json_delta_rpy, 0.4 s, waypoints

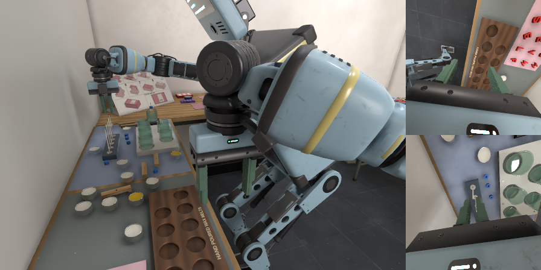R 599 -291 140, -1 0 -100, -100 0 1, 14. L 344 390 163, 0 0 -100, 100 -1 0, 70. Base. Camera 467 688 408, -25 -88 -40, -96 28 -2

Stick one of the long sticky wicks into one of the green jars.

{"right": {"position": {"x": -1.0, "y": -0.9, "z": -53.3}, "rotation": {"roll": -0.5, "pitch": 0.0, "yaw": 0.0}}, "left": {"position": {"x": 0.2, "y": -0.2, "z": 0.1}}}
